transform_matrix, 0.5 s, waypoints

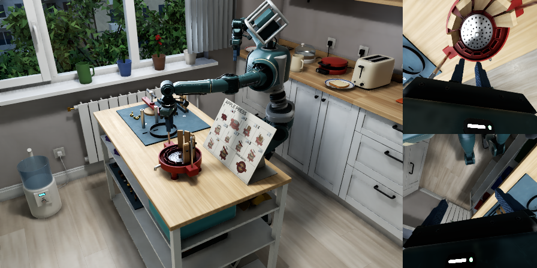R 249 -151 359, -1 0 -100, -1 100 0, 110. L 429 653 218, 0 -1 -100, 0 100 -1, 25. Base. Camera -116 2010 1000, 24 -84 -49, -96 -27 -1
right matrix: -1.000 -0.011 -0.006 0.249 -0.011 1.000 -0.002 -0.151 0.006 -0.002 -1.000 0.359; gripper: 0.110
left matrix: -1.000 -0.002 0.001 0.429 -0.002 1.000 -0.007 0.653 -0.001 -0.007 -1.000 0.218; gripper: 0.025
base: 0.000 0.000 0.000

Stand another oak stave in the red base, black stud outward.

right matrix: -1.000 -0.011 -0.006 0.248 -0.011 1.000 -0.003 -0.151 0.006 -0.003 -1.000 0.360
left matrix: -1.000 -0.002 0.002 0.429 -0.002 1.000 -0.008 0.654 -0.002 -0.008 -1.000 0.218
base: -0.013 0.017 -0.027
